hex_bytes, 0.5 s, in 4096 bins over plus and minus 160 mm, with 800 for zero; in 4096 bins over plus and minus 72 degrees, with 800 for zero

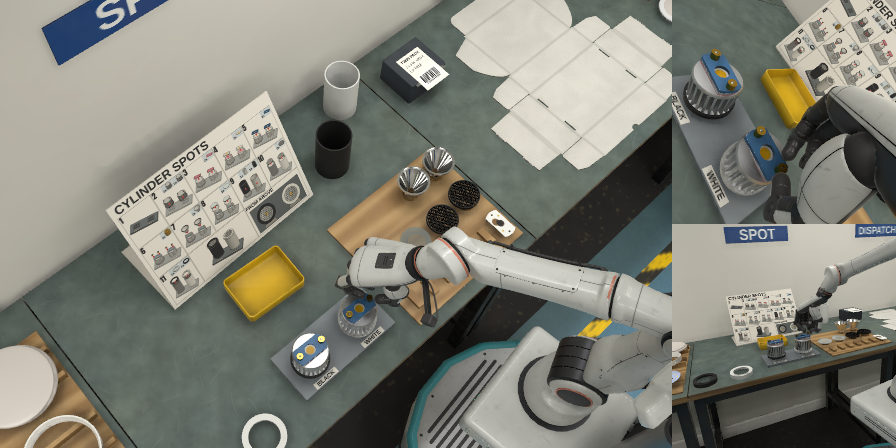R 134 1475 567, 1 100 1, -96 1 27, 7, tips 25 46 154, 25 87 156, 9 61 105, -14 57 93, -31 56 84. Base. Camera 1566, 4 89 45, 100 -4 0

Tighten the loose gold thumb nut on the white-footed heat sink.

7FD8267FD8007FE52BF27800800800800800800800800800800800800800800800800800800
